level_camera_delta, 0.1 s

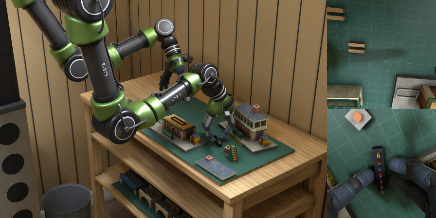R 168 825 1490, -7 100 -1, -97 -7 -23, 17, tips 0 -18 145, 12 17 146, -12 16 146. L 33 770 1727, 0 100 0, 59 0 -81, 126, tips 0 75 145, 12 -73 147, -12 -73 147. Base. Camera 862, -1 44 90, 100 1 0

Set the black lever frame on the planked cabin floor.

R500501500500500500499t500501500i500499500m500498500 L500500500t500500500i500501500m500500500 B500500500
